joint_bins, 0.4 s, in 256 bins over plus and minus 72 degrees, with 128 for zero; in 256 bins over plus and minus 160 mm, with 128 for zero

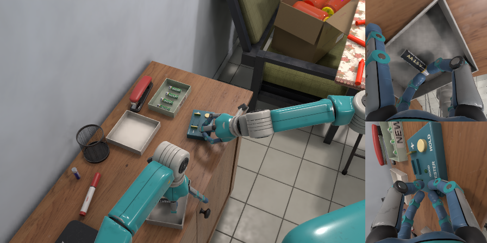R joints 101 9 -77 69 52 -51 -79, 577 196 40, 60 49 -63, -80 26 -55, 13, tips 0 -13 123, 13 0 123, 0 13 123, -13 0 123. L joints 68 90 -52 123 -81 90 30, 391 360 15, -1 1 -100, 93 -36 -1, 9, tips 0 11 112, 85 0 117, 0 -11 111, -85 0 117. Torso joints 257. Camera -47 456 926, 60 -18 -78, -33 -94 -4

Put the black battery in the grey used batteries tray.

128 128 128 128 128 128 128 39 128 128 128 128 128 128 128 128 128 128 128 128 128 128 128 128 128 128 128 43 128 137 129 131 128 125 128 120 130 125 128 125 128
